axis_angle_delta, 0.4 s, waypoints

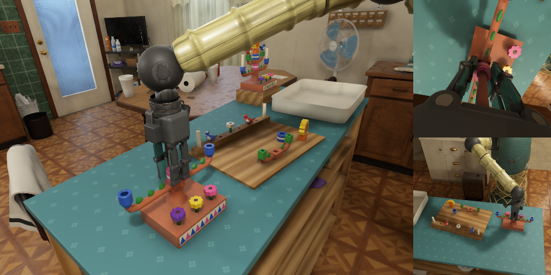R 854 15 115, 0 0 -100, -99 14 0, 30. Camera 503 370 436, 52 -73 -44, -83 -56 -5

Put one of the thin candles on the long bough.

position: 0.0 0.0 0.1; rotation: -0.54 -0.75 0.40 0.1; gripper: 4.7
